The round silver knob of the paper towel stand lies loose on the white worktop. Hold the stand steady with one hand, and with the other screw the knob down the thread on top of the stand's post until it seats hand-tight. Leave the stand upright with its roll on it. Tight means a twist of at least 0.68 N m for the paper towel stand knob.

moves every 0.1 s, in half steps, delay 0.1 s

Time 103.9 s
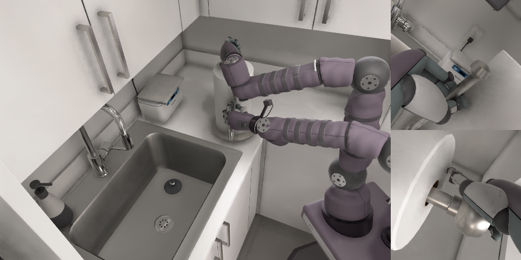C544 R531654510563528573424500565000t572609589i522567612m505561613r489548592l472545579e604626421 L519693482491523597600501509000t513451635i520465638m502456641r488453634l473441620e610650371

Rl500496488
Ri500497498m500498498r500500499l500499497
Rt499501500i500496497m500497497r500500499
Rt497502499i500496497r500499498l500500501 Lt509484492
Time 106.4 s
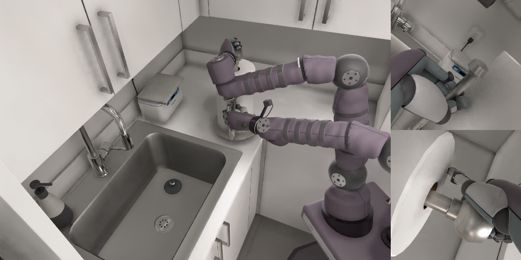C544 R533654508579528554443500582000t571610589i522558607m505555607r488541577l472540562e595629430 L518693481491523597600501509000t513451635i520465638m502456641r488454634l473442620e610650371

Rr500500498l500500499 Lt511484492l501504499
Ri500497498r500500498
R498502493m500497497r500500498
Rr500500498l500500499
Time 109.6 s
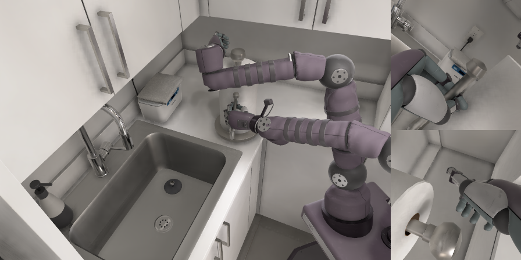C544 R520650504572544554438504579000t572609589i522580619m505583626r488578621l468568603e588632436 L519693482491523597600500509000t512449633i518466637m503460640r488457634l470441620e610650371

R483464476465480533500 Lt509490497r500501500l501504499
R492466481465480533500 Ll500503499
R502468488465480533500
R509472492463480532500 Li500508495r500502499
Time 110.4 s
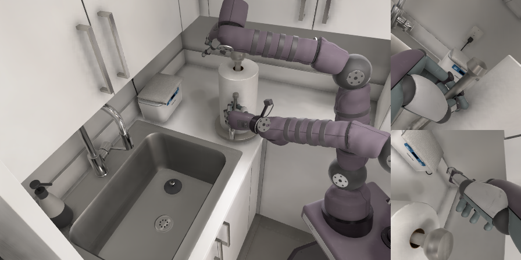C544 R517644499539583540421508560000t572609589i522580619m505583626r488578621l468568603e596628430 L519693482491523597600501509000t514448633i520465637m503461639r487456636l472440620e610651371

R523480506465480533500
R522482508466480532500
R521484509469482529500 Lt508491496
R518486507473484524500 Lr500502499
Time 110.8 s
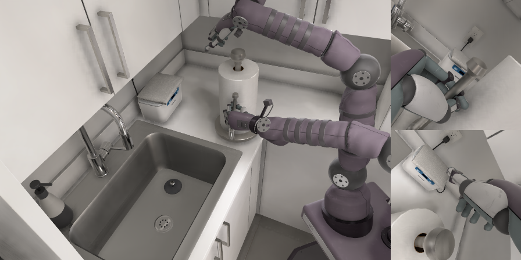C544 R519642500520594526414504550000t572609589i522580619m505583626r488578621l468568603e600627427 L519693482491523597600501509000t514448633i520465637m503461639r488457636l472440620e610651371

R516490505478488521500
R513494503483492514500 Lt508492497l501505498
hold
hold
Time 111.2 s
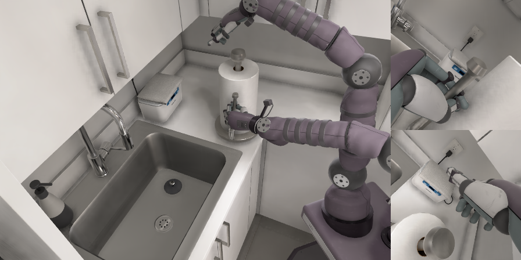C544 R521641501508598515410500544000t572609589i522580619m505583626r488578621l468568603e602627428 L519693482491523597600501509000t514448633i520465637m503461639r487457636l472441620e610651371

hold
R501498498
Ll501504499
Lr501502499
Rt502498501i500501501
Rt514477515i500505508m500503503r500496499l500499500
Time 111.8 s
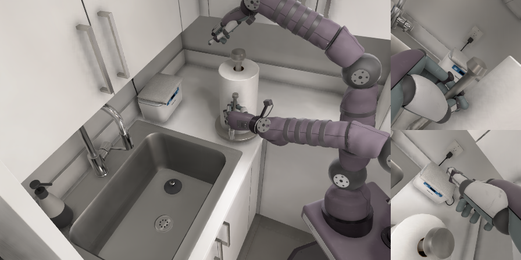C544 R521641501507599514410500544000t572609589i522580619m505583626r488578621l468568603e602628429 L519693482491523597600501509000t514448634i520465637m503461639r488457636l473440620e610651371

Rt510438537i500516517m501511508r501478490l501490496
Rt478403548i501522518m501515510r502462471l504475485 Lt508493497
Rt434396533i501518512m501521510r503464462l507468474
Rt437427511r503479463l506475468
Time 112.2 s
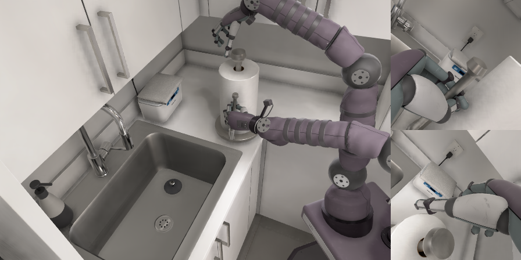C544 R521641501507599514410500544054t571530635i523601638m506597636r489546600l471549593e602628429 L519693482491523597600501509000t514448633i520465637m503461639r488458636l473440620e610651371

Rt466465497i500506501m501509502l504489477 Li499508496r500502498
Rt488488496l503498488 Lt507493497
Rt494496498m500501500r500499497l502500495 Li500508496
Lr500501500
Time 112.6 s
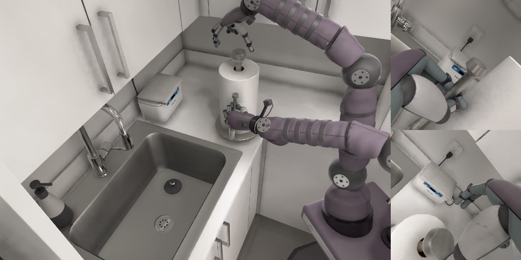C544 R521641501507599514410500544114t518477638i523609641m507610640r491532571l477532564e602628429 L519693482491523597600500509000t512448633i518466637m503460640r488458634l473441620e610651371

Rl500500499 Lt510492497
Ll501504499
Lt510492498l499503499
Lr500501499
Rt501500500 Li501506496
hold
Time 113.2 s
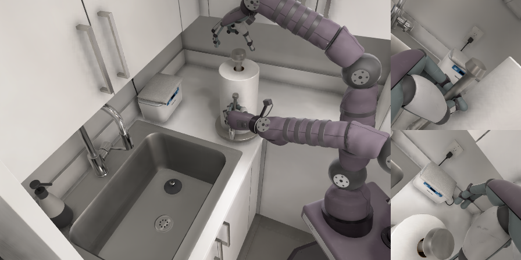C544 R521641501507599514410500544114t515476637i523610641m506610640r491532570l478532563e602628429 L518693482491523597600500509000t511449633i517467636m502459640r488459635l472441620e610650371

Lt512492498r500498501l502505498
Rt501499500
Ll502505498
Rt499500500 Lt509494498r500501499l499503499
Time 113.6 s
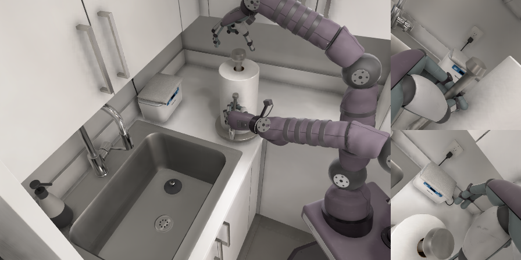C544 R521641501507599514410500544114t516475637i523610641m506610640r491532570l478532563e602628429 L519693482491523597600501509000t513448634i519466637m503460640r488458635l472441619e610651371

Rt499503501i500497500m500497500
R507502498503500500500t499512503i500488500m500488500 Lt510493497r499499501l501504499
R513510497504500498500i500488500m500488500
R520518498508500496500t500514501i500488500m500488500
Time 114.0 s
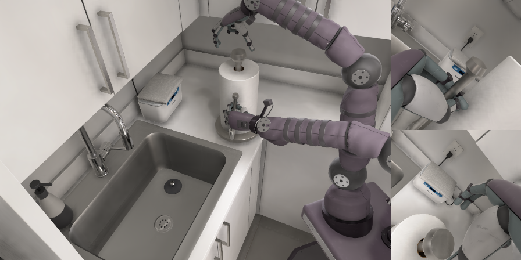C544 R521641501507599514410500544111t515479638i523605641m506605640r491532570l478532563e602628428 L519693482491523597600501509000t513448634i519466637m503460640r488458635l472440619e610651371

R524524499511500496500t500510500i500488500m500488500 Lt509494498r501503499l500503499
R521526499511500496500t500509499i500488500m500488500
R517528498t500508500i500488500m500488500
R510526498t500509500i500495500m500495500 Lt510493498r499499501l501505499
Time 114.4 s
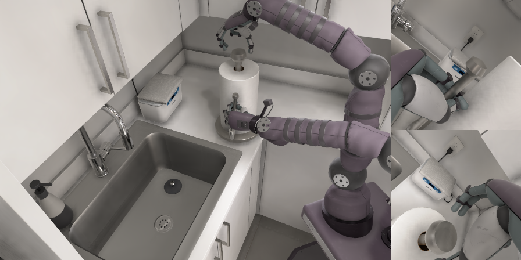C544 R524644501509598519410500544078t515495640i523588641m506588640r491532570l478532563e606627425 L519693482491523597600500509000t513448634i519466637m503460640r488459635l472440619e610651371

R504522498t500504500i500495500m500495500
R503514497t500503500 Lr499499500
R501508498t500502500 Lr500501500
Rt500504500i500498499m500498499r500500499l500500499
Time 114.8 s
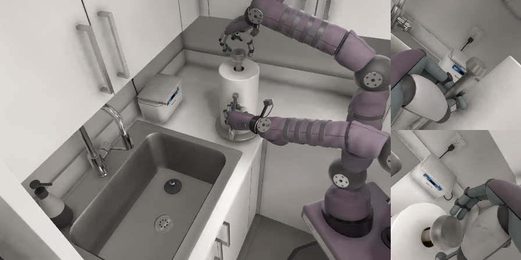C544 R525648501510597521410500544063t515502640i523580641m506581641r491532570l478532563e608626423 L519693482491523597600500509000t513448634i519466637m503460640r488458636l472441620e610651371

Rt500499500i501499500m500499500r500501500l500500499
Rt500503500i501495500m500495500r500501500l501500500 Lt511494498r500501499
Rt500503500r500500501l500500501
Rt500504500i500501500m500495500
